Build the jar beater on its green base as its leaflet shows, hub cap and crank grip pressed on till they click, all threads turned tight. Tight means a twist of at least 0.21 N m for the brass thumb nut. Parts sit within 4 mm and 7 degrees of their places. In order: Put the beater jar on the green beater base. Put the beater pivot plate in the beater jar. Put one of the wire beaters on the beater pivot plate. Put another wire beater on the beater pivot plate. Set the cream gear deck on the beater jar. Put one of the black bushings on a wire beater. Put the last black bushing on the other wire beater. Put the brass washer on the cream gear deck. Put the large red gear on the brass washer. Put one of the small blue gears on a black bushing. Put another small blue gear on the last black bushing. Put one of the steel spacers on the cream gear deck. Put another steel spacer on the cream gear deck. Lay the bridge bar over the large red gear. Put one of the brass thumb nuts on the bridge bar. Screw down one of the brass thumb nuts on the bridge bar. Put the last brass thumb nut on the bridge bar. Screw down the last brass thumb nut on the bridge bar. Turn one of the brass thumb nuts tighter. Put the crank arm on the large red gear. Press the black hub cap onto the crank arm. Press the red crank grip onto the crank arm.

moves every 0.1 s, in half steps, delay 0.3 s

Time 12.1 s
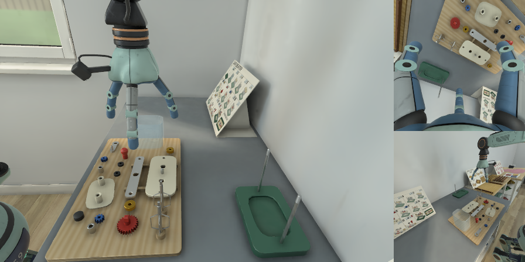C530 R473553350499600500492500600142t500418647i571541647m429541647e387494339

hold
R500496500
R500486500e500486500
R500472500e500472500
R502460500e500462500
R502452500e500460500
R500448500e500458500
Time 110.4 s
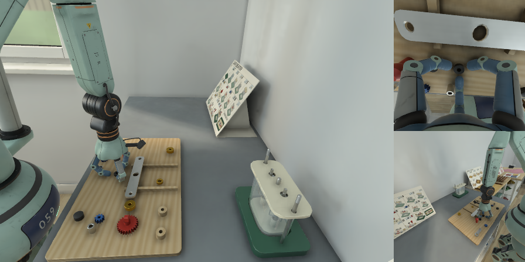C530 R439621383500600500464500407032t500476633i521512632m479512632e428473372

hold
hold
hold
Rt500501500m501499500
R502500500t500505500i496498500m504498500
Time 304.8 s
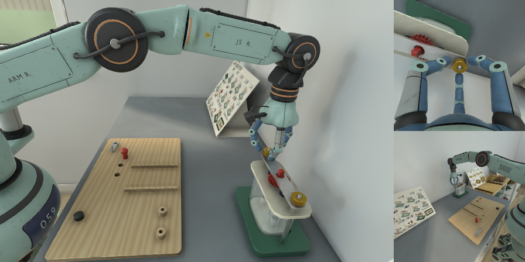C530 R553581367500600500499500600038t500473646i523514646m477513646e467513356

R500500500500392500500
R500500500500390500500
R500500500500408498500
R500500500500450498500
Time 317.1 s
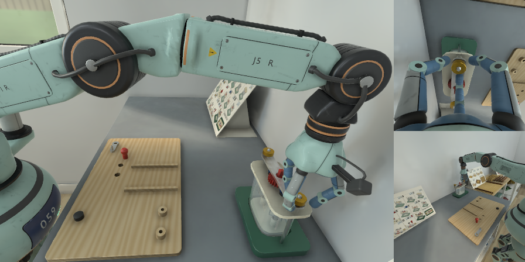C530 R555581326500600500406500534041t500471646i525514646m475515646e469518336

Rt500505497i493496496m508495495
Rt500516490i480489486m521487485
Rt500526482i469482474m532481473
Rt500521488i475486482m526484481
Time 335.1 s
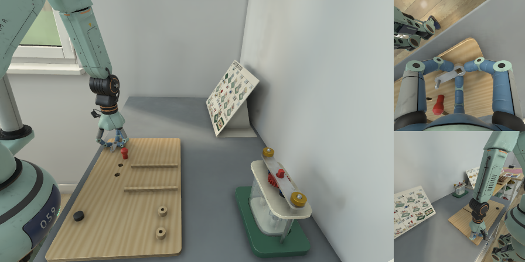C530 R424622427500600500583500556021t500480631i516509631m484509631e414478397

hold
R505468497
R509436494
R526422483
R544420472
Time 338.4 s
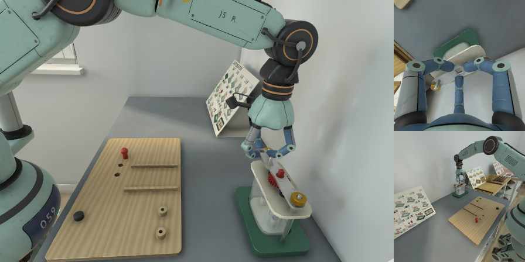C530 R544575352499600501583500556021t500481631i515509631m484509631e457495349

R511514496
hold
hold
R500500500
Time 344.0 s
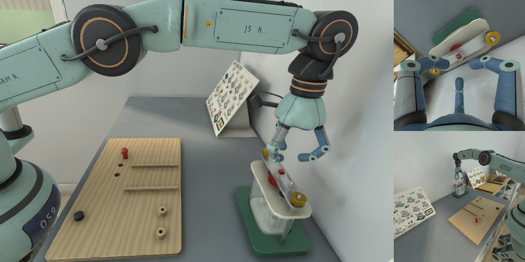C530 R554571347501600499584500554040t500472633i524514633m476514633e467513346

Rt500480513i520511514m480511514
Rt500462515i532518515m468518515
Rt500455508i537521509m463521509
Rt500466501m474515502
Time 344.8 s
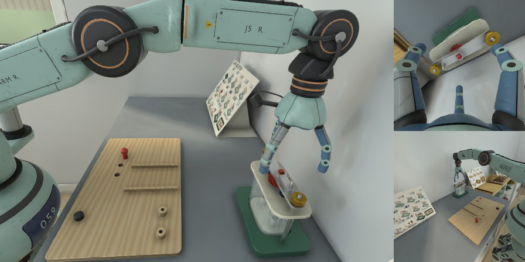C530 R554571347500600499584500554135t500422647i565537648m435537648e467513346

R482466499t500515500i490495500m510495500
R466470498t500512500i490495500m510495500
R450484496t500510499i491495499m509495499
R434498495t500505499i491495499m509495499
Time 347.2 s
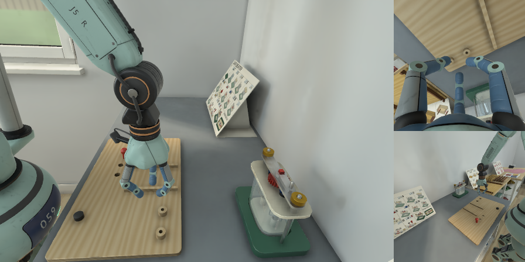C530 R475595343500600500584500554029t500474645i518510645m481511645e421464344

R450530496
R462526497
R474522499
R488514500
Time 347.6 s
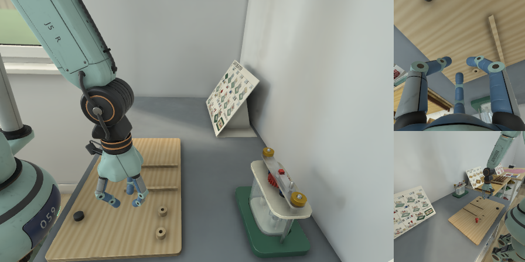C530 R460602342500600500584500554035t500474646i522513646m478513646e419463344

hold
hold
hold
B496501500
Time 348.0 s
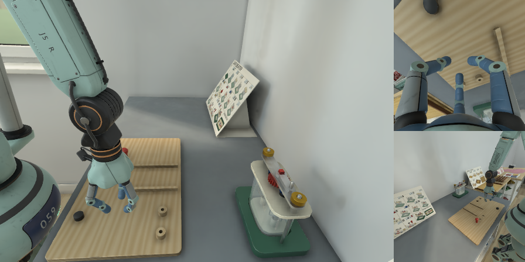C530 R456606342500600500584500554037t500473647i523513646m477513646e421463344

B484502500
B468504500
B456505500
B450506500
B455505500
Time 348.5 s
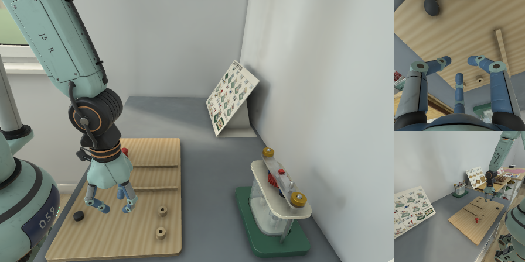C530 R454607342499600500584501554037t500473647i523513646m477513646e418463344

B466504500
B483502500
hold
hold
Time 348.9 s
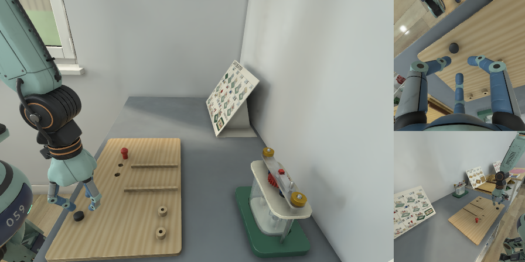C530 R432606342500600500584500554037t500473647i523513646m477513646e398464345

hold
hold
hold
hold
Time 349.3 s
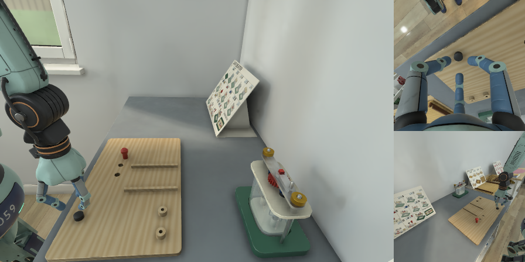C530 R429606343500600500584500554037t500473647i523513646m477513646e393463345

hold
hold
hold
hold
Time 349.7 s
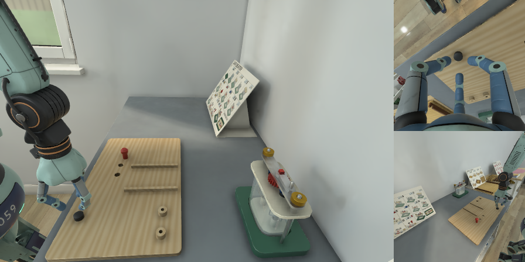C530 R428606343500600500584500554037t500473647i523513646m477513646e394464345

hold
hold
R498516498
R496532497
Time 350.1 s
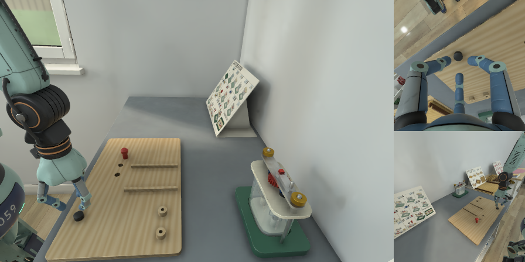C530 R428606343500600500584500554037t500473647i523513646m477513646e394464345

R498540498
R500540498
R500534498
R500524498
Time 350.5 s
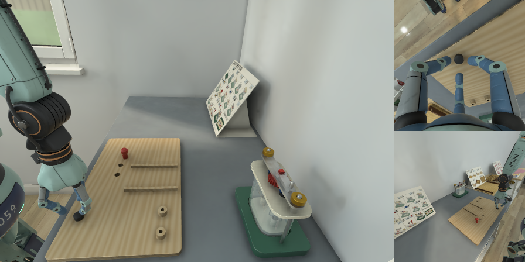C530 R428611342500600500584500554037t500473647i523513646m477513646e397465344

R498512500
hold
hold
hold
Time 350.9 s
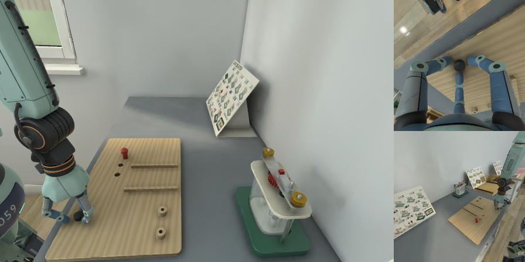C530 R428617342500600500584500554037t500473647i523513646m477513646e405470344

Rt500512500i490494500m510494500
hold
Ri490494500m510494500
Rt500507497i490494495m510494495
Rt500514492i481489488m519489488
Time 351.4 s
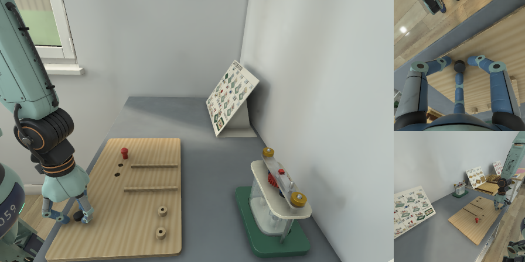C530 R428617342500600500584500554034t500475647i522513647m478513647e406470344

Rt500519489i476486483m524486483
hold
Rt500519489i476487484m524486483
Rm525486483
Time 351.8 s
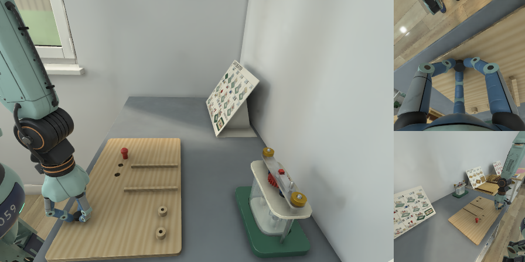C530 R428617342500600500584500554019t500483646i515509646m485509647e405470344

hold
hold
R514476501
R530452502
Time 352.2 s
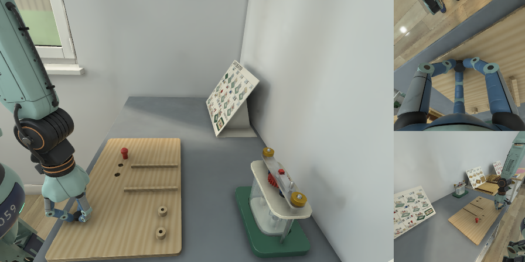C530 R428617342500600500584500554017t500484646i515508646m485508646e406470344

R552446504
R572450506
R586452506
R590456507
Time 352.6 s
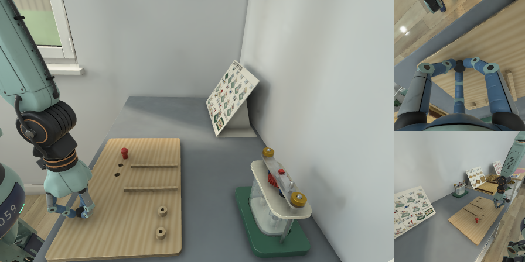C530 R431612342500600500584500554017t500484646i515508646m485508646e401467344

R592460508500498500500
R594462508
R594462508
R594464508
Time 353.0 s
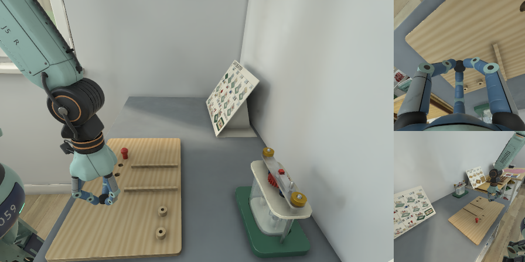C530 R449602343500600500584500554017t500484646i515508646m485508646e400467345

R592464508
R595462506
R595464506500498498500
R594464508
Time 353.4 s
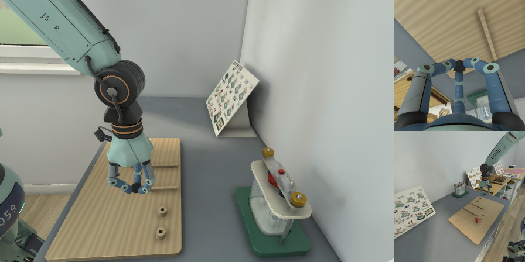C530 R470593345499600500584501555017t500484646i515508646m485508646e406471346

R592464508
R592464508
R594464508
R594466508
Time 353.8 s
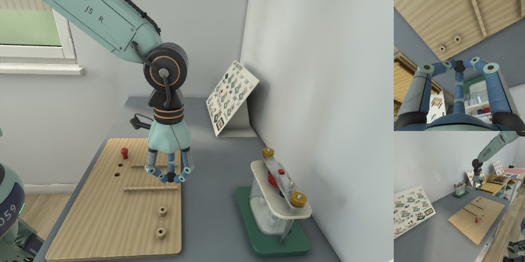C530 R491585346499600500583501556017t500484646i515508646m485508646e416478346

R588472507
R580478505
R562488506500498498500
R546498505
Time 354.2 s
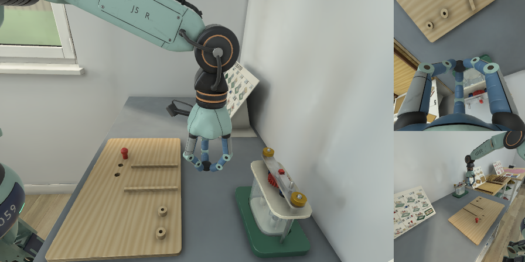C530 R511577347499600500583501556017t500484646i515508646m485508646e428491346

R524500503
hold
hold
hold
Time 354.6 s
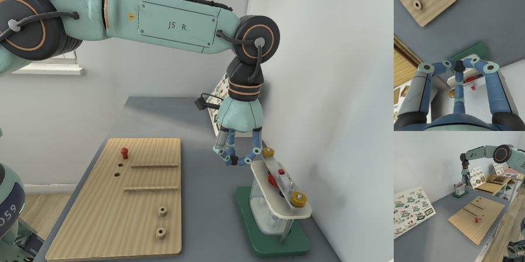C530 R525574348499600500583500556017t500484646i515508646m485508646e439510347

B501500500
B510499500
B524497500
B538495500
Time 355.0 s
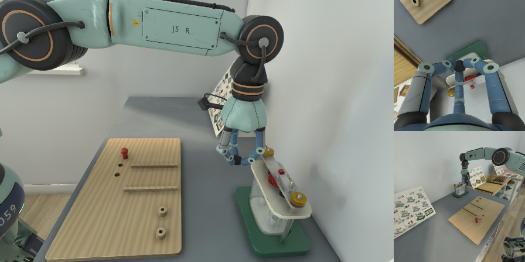C530 R526574348500600500583500556017t500484646i515508646m485508646e439511347

B547494500
B549494499
B541495499
B527496500
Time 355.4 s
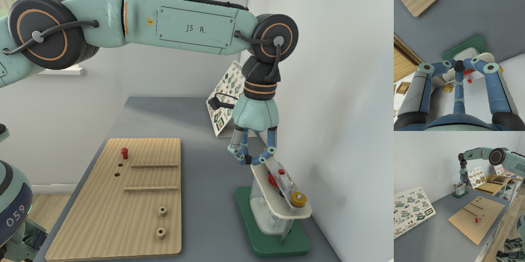C530 R535573348501600500583500556017t500484646i515508646m485508646e448511346

Rt500518490m525486482 B511498500
hold
hold
hold
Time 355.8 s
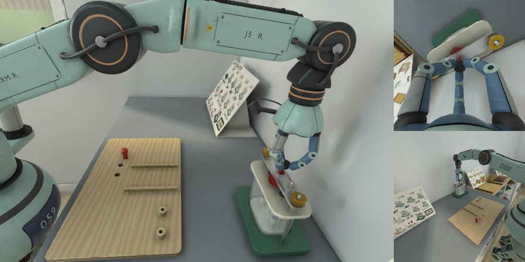C530 R555575347499600500583500556017t500484646i515508646m485508646e467511346

hold
hold
hold
hold
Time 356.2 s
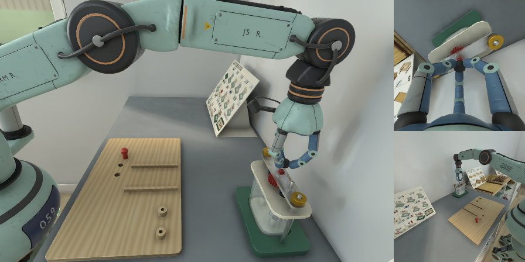C530 R554574347500600500583500556017t500484646i515508646m485508646e467511345

hold
hold
hold
hold
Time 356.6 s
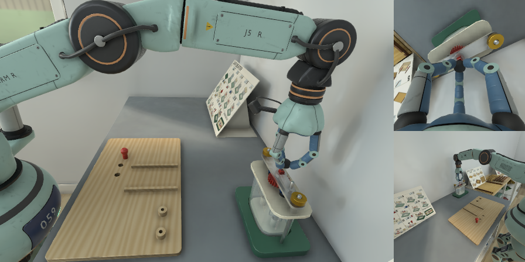C530 R554574346500600500583500556017t500484646i515508646m485508646e467511345

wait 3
R500504500
R500508500
R500508500
R500508500
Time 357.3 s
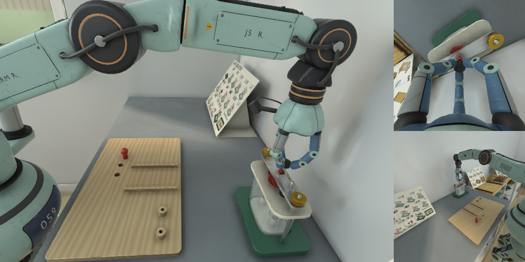C530 R554574346500600500583500556017t500484646i515508646m485508646e467511345

R498508500
R498510500
R500508500
R502508500
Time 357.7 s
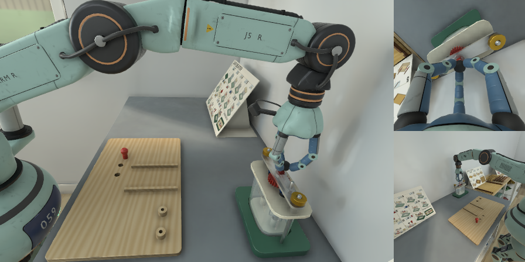C530 R554576346500600500583500556017t500484646i515508646m485508646e467511345

R500508500
R500508500
R500508500i476488484
R500510500
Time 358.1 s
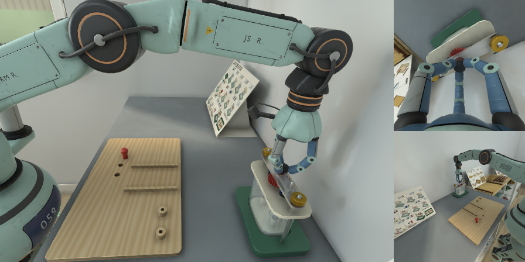C530 R554578346500600500583500556017t500484646i515508646m485508646e467511345

hold
R500502500
hold
hold
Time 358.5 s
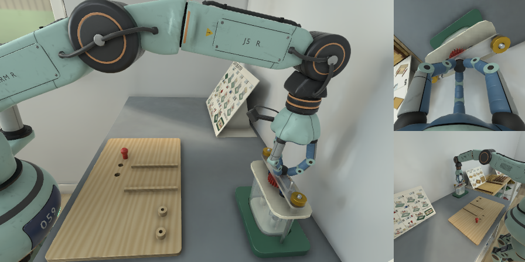C530 R554579347500600500583500556017t500484646i515509646m485508646e467511345

hold
hold
R500504500
R500508500
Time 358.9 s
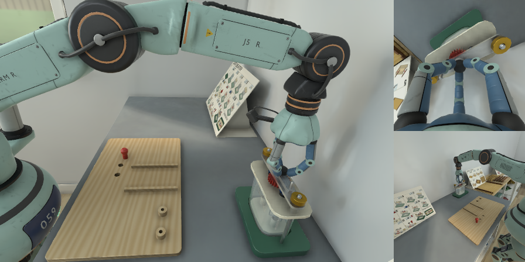C530 R554579347500600500583500556017t500484646i514509646m485508646e467511345

R502510500
R502512500
R502514500
R502516500
R502516498
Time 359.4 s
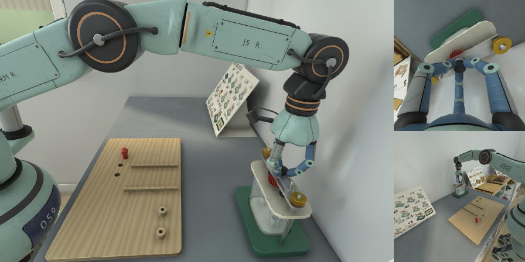C530 R554580347500600500583500556017t500484645i514509645m485508645e467511345

R502518498
hold
R502518500
hold
hold
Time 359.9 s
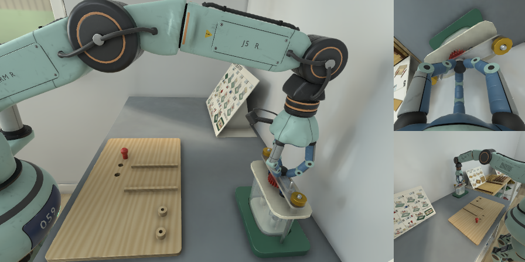C530 R554580347501600500583499556017t500485645i515509645m485508645e467511345

hold
R502516498
R502514498
R502512500t499517491i477487486m526487484
R502510500
hold
R502508498
R502506498
R502504500
hold
R500502500
R500500500
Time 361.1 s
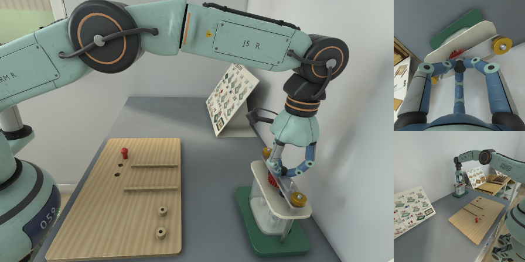C530 R554580347500600500583500556017t500485645i515509645m485508645e467511345

R502498498
hold
R500496500
R500494500
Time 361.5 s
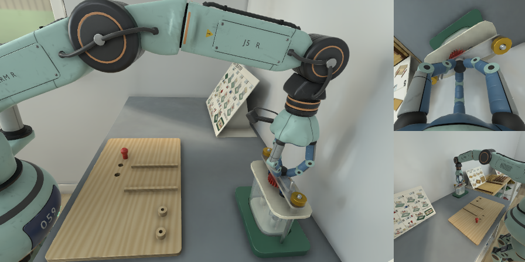C530 R554580347500600500583500556017t500484645i515509645m485509645e467511346

hold
R500494500
hold
hold
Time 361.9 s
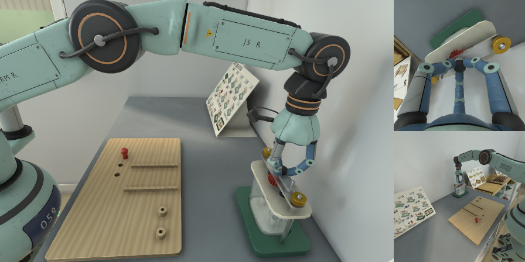C530 R554579347500600500583500556017t500484646i515508646m486509646e467511345

R500500500t499519490i475489485m525486483
hold
hold
hold
R500500500
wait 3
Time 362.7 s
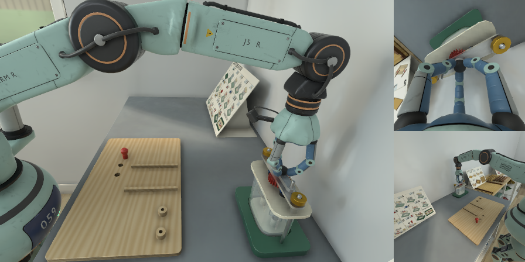C530 R554579347500600500583500556017t500484646i515508646m486509646e467511345

R500500500
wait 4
Rt500510495i485493493m515492492
Rt500501500i498499500m502499500
Rt500498500i502501500m498501500
Rt500496500i503502500m497502500
Rt500494499i505503499m495503499
Rt500493500i506504500m495503500
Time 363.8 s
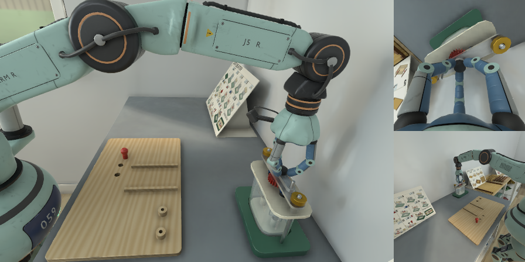C530 R554579347500600500583500556020t500483646i516509646m484509647e467511346

Ri503502500m496502500
Rt500498501i501501501
Rt500498501i502501501m498501501
hold
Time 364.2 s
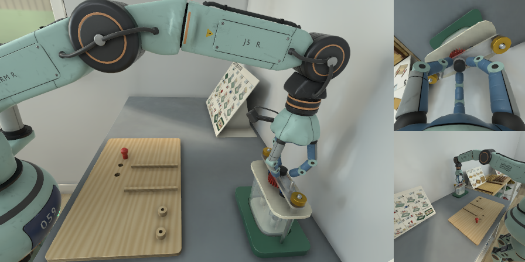C530 R554579347500600500583500556032t500476646i521512646m480512646e467511346

Rt500498500
hold
Rm499500500
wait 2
R498472502
R491446502t500499500i501501500m499501500
R471454513
R448476527
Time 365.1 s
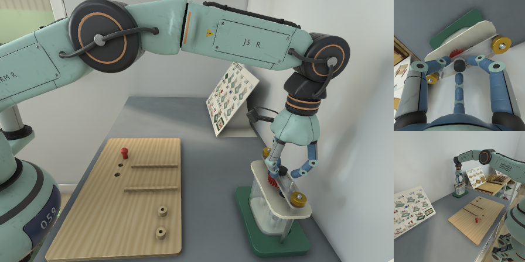C530 R554580347500600500583500556038t500473647i523513647m477513647e467511346

R428490537
R415500543
R408508546
R408512546
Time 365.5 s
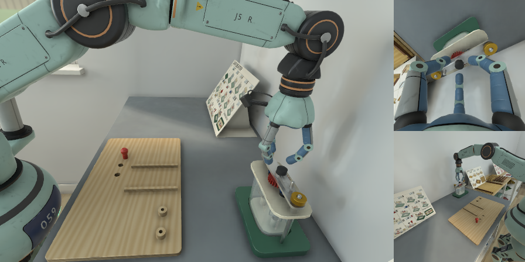C530 R548571350500600500583500556040t500472647i524514647m476514647e461499347

R408514546
R408516546
R408518546
R408516546
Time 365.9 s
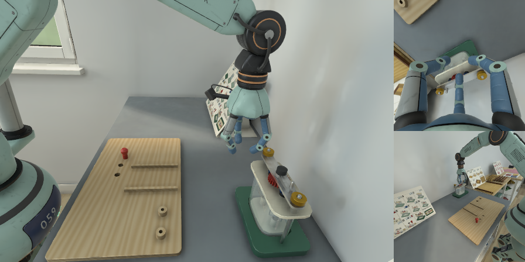C530 R528572360501600500583499556040t500472647i524514647m476514647e446481351

R410516544
R410516546
R412516546
R410516546502500502500
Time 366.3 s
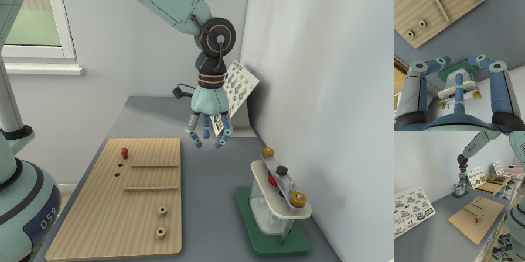C530 R508576370501600500583500556040t500472647i524514647m476514647e433471354

R410516546
R408518546
R410518546
R410516546
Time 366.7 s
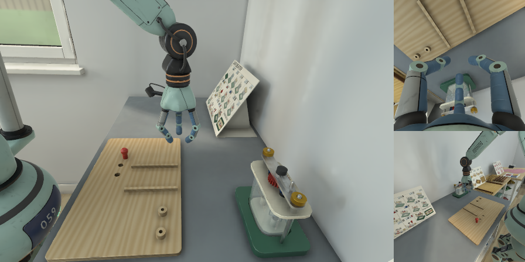C530 R488579381501600500583500556040t500472647i524514647m476514647e422465357

R410518546
R410520546
R412524544
R413530542502500502500
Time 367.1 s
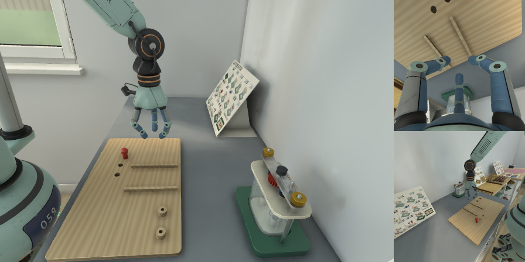C530 R468583391501600500583500556040t500472647i524514647m476514647e413461358

R423538538
R439544533
R463546522
R484542509
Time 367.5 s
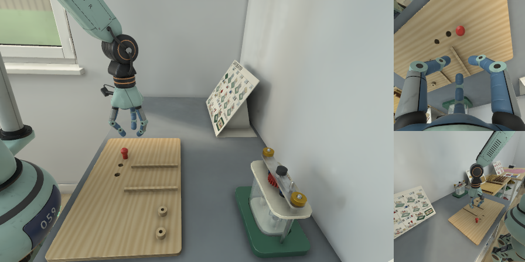C530 R448588401501600499583500556040t500472647i524514647m476514647e407460361

R495524503
hold
R500500500
hold
